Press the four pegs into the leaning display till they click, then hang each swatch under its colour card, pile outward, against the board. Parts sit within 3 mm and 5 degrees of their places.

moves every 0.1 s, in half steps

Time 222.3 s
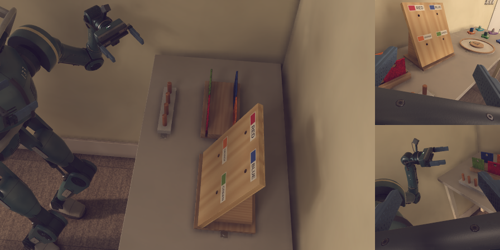C552 R391733458558514580580505441110e351788372 L456764534562508422422514439110e407831595

hold
B501499501
B503496502
B505492504
B508488506
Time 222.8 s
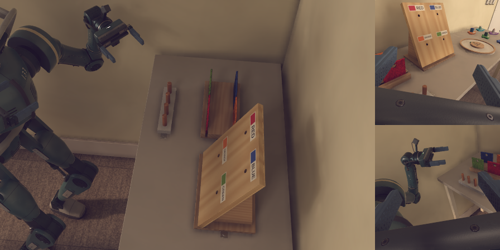C552 R391733457558514580581505441110e352788370 L457764533563507422422514439110e407831593

B511484508
B514480510
B516477513
B518474514
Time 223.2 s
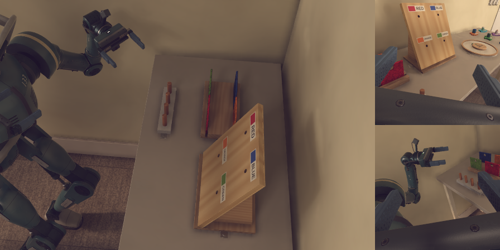C552 R395733449555514582582505444110e358788361 L458764526565508424424514436110e406831586

B520471515
B521468516
B523466518
B524465519
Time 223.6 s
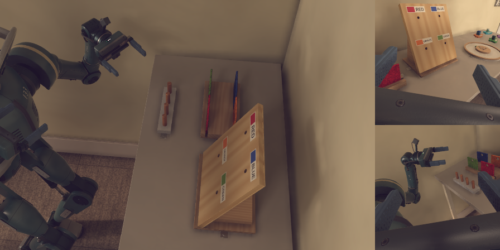C552 R401733437552514584585505447110e369788346 L460764518568507427427514433110e406831573

B526464520
B526463520
B526462520
B526462520
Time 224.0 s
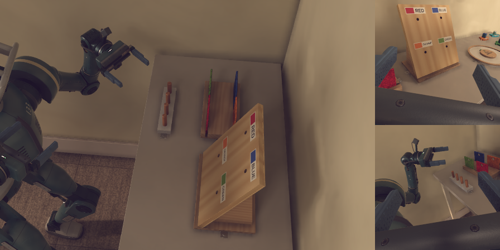C552 R411733420546514588588505453110e383788329 L464764505573508432432514428110e406831558

B526462520
B526463520
B525464519
B524465518
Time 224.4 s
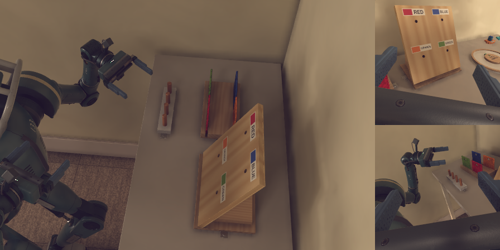C552 R420733406541514590591505458110e398788313 L469764493577508436436514424110e408831543

B523467517
B521470517
B519473515
B517476513
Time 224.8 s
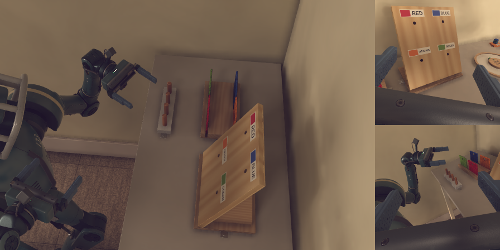C552 R429733394536514592593505463110e412788301 L473764484580508440440514421110e410831531

B514479511
B512482510
B509486507
B507490505
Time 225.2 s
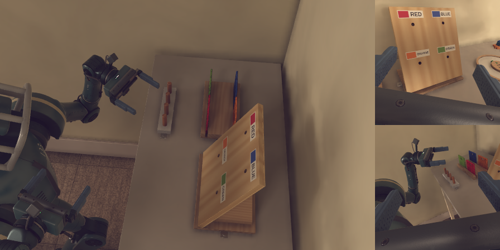C552 R434733388534514593594505465110e420788294 L476764479582508443442514420110e411831523

B504494503
hold
hold
hold
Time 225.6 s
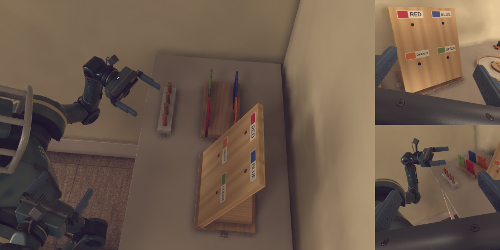C552 R435733386533514593594505466110e421788292 L476764477582508443443514419110e411831522

hold
L501500496500502503500
L505502491502504504500
L509504484500506506500e516492501
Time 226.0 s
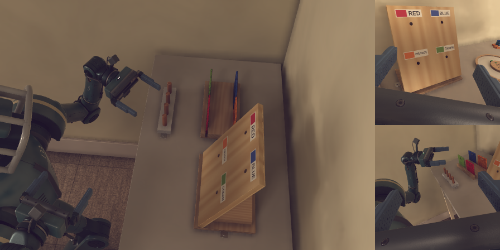C552 R435733386533514593594505466110e421788292 L477764477581509442441513420110e412830523

L512506478502508510500e524490500
L513508474503512511500e527482503
L514510470505514515500e530476509
L516514465505514518500e533472509
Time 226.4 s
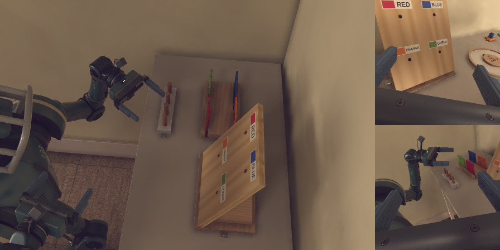C552 R435733386533514593594505466110e421788292 L480765471575517436434510425110e418826524

L517516461508512521500e537466510
L517520461512512522500e539460511
L518524465514512526500e537456513
L518528468515510528500e536452511
